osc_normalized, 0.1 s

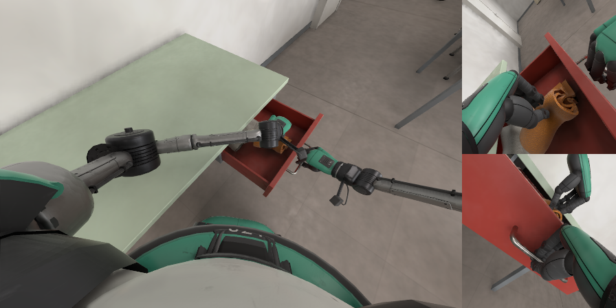R 437 -220 694, 38 26 -89, 46 78 42, 0, tips 16 38 124, 22 50 125, 5 46 124, -12 52 122, -28 50 109. L 497 -109 765, 20 1 -98, -85 50 -17, 5, tips 16 -31 125, 21 -52 126, 3 -51 127, -12 -45 120, -28 -49 109. Base. Head 9 54. Camera 123 11 1277, 47 9 -88, 15 -99 -2

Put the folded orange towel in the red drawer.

[0.000, 0.000, 0.000, 0.000, 0.000, 0.000, 1.00, 0.000, 0.000, 0.000, 0.000, 0.000, 0.000, 0.000, 0.000, 0.000, 0.000, 0.000, 0.000, 0.000, 0.000, 0.000, -0.052, 0.028, -0.038, 0.032, 0.064, -0.003, 1.00, 0.000, 0.000, 0.000, 0.000, 0.000, 0.000, 0.000, 0.000, 0.000, 0.000, 0.000, 0.000, 0.000, 0.000, 0.000, 0.000, 0.000, 0.000, 0.000, 0.000]
